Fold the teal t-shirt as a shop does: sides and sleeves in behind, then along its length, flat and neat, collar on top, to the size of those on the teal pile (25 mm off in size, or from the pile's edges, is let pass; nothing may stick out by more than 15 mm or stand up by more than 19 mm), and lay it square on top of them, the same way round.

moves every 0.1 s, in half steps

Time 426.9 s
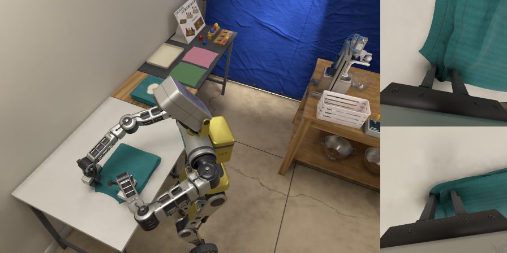C547 R381845465500599517542485590035e429766503 L431845442503599514541486590035e465766377

R503506508 L503504506
R503506508499500499494 L503504503500500500494
R503504508 L503504506
R502504507500500500493 L503506506499500499495
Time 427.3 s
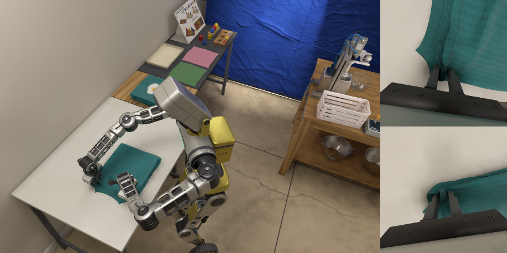C547 R381845466500599517542485590024e428765505 L431845443502599515541486590021e465766377

R502504507 L503504506
R502506507500500500494 L504504504499500499494
R503506508 L504504504
R503504508500500500493 L503506506500500500493
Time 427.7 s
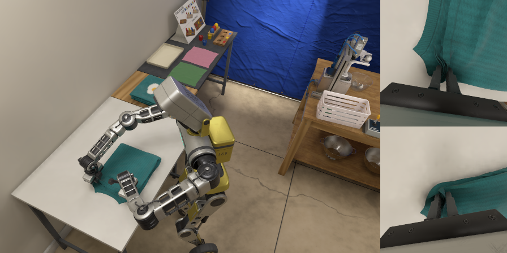C547 R382845467500599517542485590013e427765507 L432845444503599514541486590013e464766378

R503504508500500500493 L503506506500500500494
R503506508 L503506506
L504504504
hold
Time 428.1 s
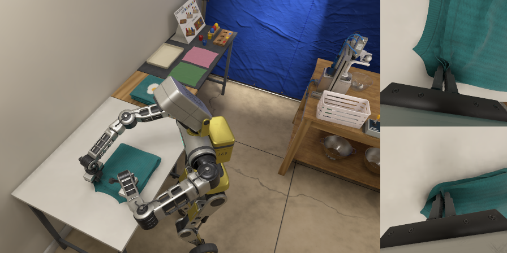C547 R382844468500599517541485590008e427764509 L432845445502599514541486590006e464766378

hold
hold
R502498504499502499500 L501498501497502500500
R503490506496500502500 L503490503496500502500
R502484507493500502500 L503482506494500503500
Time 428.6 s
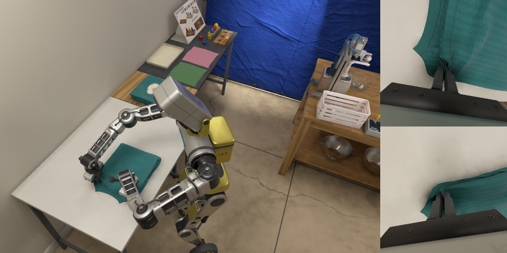C547 R382843468499599516542486590007e426763511 L432844445502599513542488590005e463766378

R503478506492500503500 L503476506492500503500
R503474506490500505500 L503472506492500503500
R503470506490500505500 L502472504492500503500
R502470504490500505500 L502472504492500503500
